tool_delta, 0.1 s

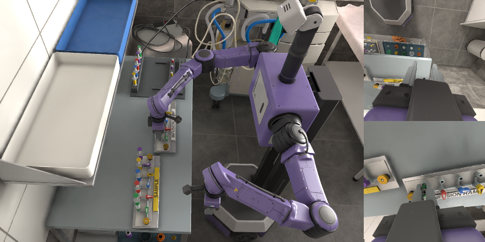R -63 1099 807, 0 100 0, -1 0 100, 12. L 137 997 424, 0 100 0, -12 0 -99, 38. Camera 1159, 3 78 63, 100 -4 0

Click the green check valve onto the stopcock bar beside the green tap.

R500500510500500500488 L500500500
